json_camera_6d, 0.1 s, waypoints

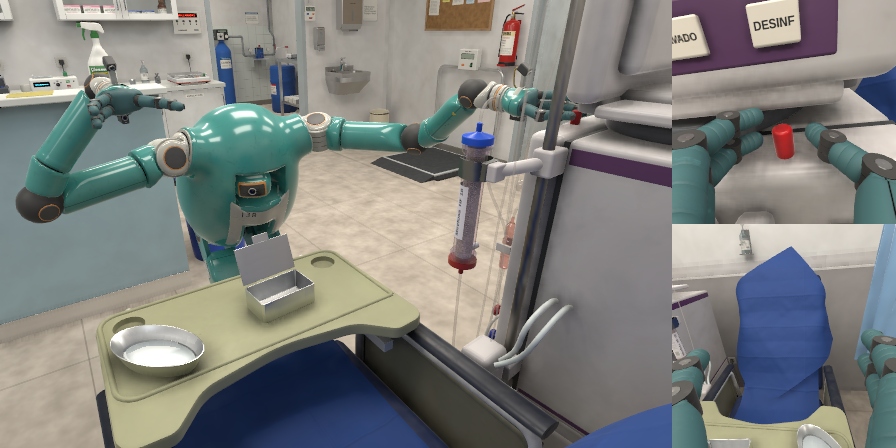R -366 -208 793, 64 38 -67, -77 29 -57, 126, tips 0 -75 146, 12 74 147, -12 74 147. L 484 -229 875, 66 36 -66, -74 44 -50, 36, tips 0 27 145, 12 -26 147, -12 -26 147. Camera 594, -1 -91 -42
{"right": {"position": [-0.366, -0.208, 0.793], "rotation": [0.021, -0.879, -0.476, -0.770, 0.289, -0.569], "gripper": 0.126, "thumb": [0.000, -0.075, 0.146], "index": [0.012, 0.074, 0.147], "middle": [-0.012, 0.074, 0.147]}, "left": {"position": [0.484, -0.229, 0.875], "rotation": [-0.113, -0.824, -0.555, -0.743, 0.441, -0.504], "gripper": 0.036, "thumb": [0.000, 0.027, 0.145], "index": [0.012, -0.026, 0.147], "middle": [-0.012, -0.026, 0.147]}}

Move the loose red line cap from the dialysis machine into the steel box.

{"right": {"position": [-0.366, -0.208, 0.794], "rotation": [0.021, -0.879, -0.476, -0.770, 0.290, -0.569], "gripper": 0.126, "thumb": [0.000, -0.075, 0.146], "index": [0.012, 0.074, 0.147], "middle": [-0.012, 0.074, 0.147]}, "left": {"position": [0.483, -0.229, 0.875], "rotation": [-0.111, -0.822, -0.559, -0.742, 0.442, -0.503], "gripper": 0.036, "thumb": [0.000, 0.027, 0.146], "index": [0.012, -0.026, 0.147], "middle": [-0.012, -0.026, 0.147]}}
